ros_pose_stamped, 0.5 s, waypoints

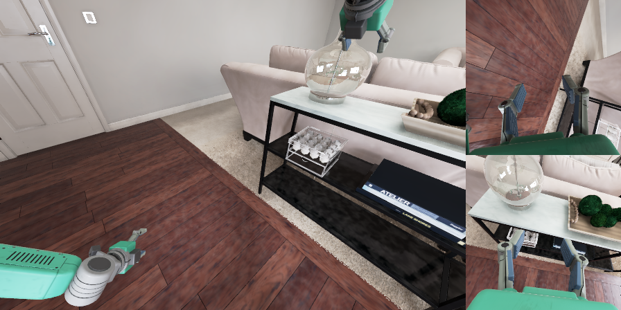R 631 -326 868, 56 -59 -58, -72 -69 0, 65. L 436 331 277, 73 -1 -68, 68 -1 73, 65. Base. Head 0 36. Camera 129 0 896, 81 0 -59, 0 -100 0
right_pose: {position: {x: 0.6313, y: -0.3264, z: 0.8677}, orientation: {x: 0.817, y: -0.349, z: 0.422, w: 0.180}}
right_gripper: {position: 0.0646}
left_pose: {position: {x: 0.4357, y: 0.3311, z: 0.2768}, orientation: {x: 0.653, y: 0.643, z: 0.280, w: 0.286}}
left_gripper: {position: 0.0646}
base: {forward: 0.0000, left: 0.0000, turn_left: 0.000}
head: {pan: 0.000, tilt: 0.631}

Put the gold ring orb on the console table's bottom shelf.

right_pose: {position: {x: 0.6316, y: -0.3264, z: 0.8672}, orientation: {x: 0.816, y: -0.352, z: 0.424, w: 0.175}}
left_pose: {position: {x: 0.4359, y: 0.3314, z: 0.2762}, orientation: {x: 0.652, y: 0.641, z: 0.282, w: 0.290}}
base: {forward: -0.0063, left: 0.0508, turn_left: 0.312}
